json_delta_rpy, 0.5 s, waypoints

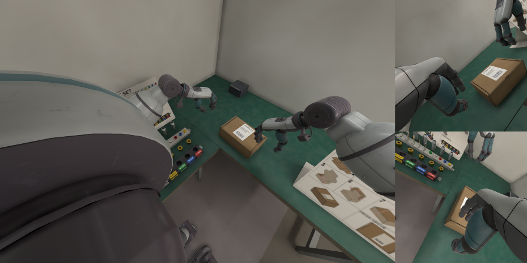R 566 86 997, 0 -21 -98, 5 98 -21, 62, tips 21 16 153, 30 99 155, 6 99 154. L 513 427 1011, 31 -12 -94, -88 34 -34, 22, tips 21 -37 153, 30 -79 154, 6 -79 154. Base. Camera 111 56 1513, 40 46 -80, 75 -66 0

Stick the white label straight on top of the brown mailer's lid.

{"right": {"position": {"x": -16.4, "y": -86.6, "z": 34.4}, "rotation": {"roll": -0.3, "pitch": 0.6, "yaw": 0.0}, "thumb": {"thumb_x": 0.1, "thumb_y": -0.1, "thumb_z": 0.0}, "index": {"index_x": 0.0, "index_y": -0.3, "index_z": 0.0}, "middle": {"middle_x": 0.0, "middle_y": 0.2, "middle_z": 0.0}}, "left": {"position": {"x": -0.2, "y": 0.0, "z": -0.2}, "rotation": {"roll": 0.1, "pitch": 0.1, "yaw": 0.0}, "thumb": {"thumb_x": 0.0, "thumb_y": -0.3, "thumb_z": -0.1}, "index": {"index_x": -0.1, "index_y": 0.7, "index_z": 0.0}, "middle": {"middle_x": 0.1, "middle_y": 0.8, "middle_z": 0.1}}, "base": {"forward": -0.1, "left": 0.1, "turn_left": 0.0}}
